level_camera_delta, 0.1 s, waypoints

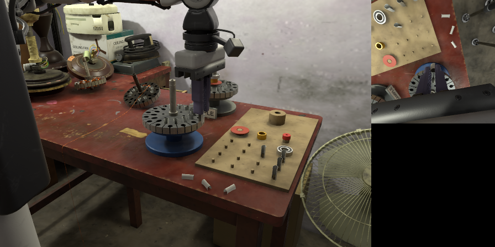R 30 226 591, 1 100 0, -60 1 -80, 10. Base. Camera 354, 0 41 91, 100 1 0

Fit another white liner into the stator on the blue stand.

R418502534500501501498 B500499500
